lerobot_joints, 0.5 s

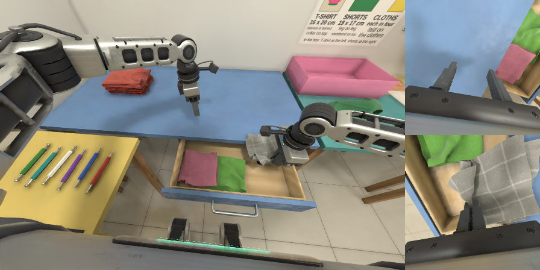R joints 69 61 -88 121 71 -79 -28, 361 -230 797, 4 2 -100, 100 0 4, 4. L joints 91 21 -99 74 97 -75 -29, 530 67 871, 2 -14 -99, -99 -17 0, 60. Torso joints 360. Base. Head 5 52. Camera 115 6 1226, 61 5 -79, 9 -100 0
{"right_j1.pos": 68.7, "right_j2.pos": 61.1, "right_j3.pos": -88.1, "right_j4.pos": 121.2, "right_j5.pos": 70.8, "right_j6.pos": -79.3, "right_j7.pos": -28.3, "right_grip.pos": 3, "left_j1.pos": 91.1, "left_j2.pos": 20.9, "left_j3.pos": -98.9, "left_j4.pos": 73.6, "left_j5.pos": 97.4, "left_j6.pos": -75.0, "left_j7.pos": -28.8, "left_grip.pos": 54, "t1.pos": 360.1, "forward.pos": 0.0, "left.pos": 0.0, "turn_left.pos": 0.0, "pan.pos": 5.0, "tilt.pos": 52.0}

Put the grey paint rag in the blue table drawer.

{"right_j1.pos": 59.0, "right_j2.pos": 61.8, "right_j3.pos": -96.4, "right_j4.pos": 123.3, "right_j5.pos": 56.8, "right_j6.pos": -69.9, "right_j7.pos": -21.7, "right_grip.pos": 3, "left_j1.pos": 91.1, "left_j2.pos": 20.9, "left_j3.pos": -98.9, "left_j4.pos": 73.6, "left_j5.pos": 97.4, "left_j6.pos": -75.0, "left_j7.pos": -28.8, "left_grip.pos": 54, "t1.pos": 360.4, "forward.pos": -0.1, "left.pos": 0.1, "turn_left.pos": 0.0, "pan.pos": 5.0, "tilt.pos": 52.0}
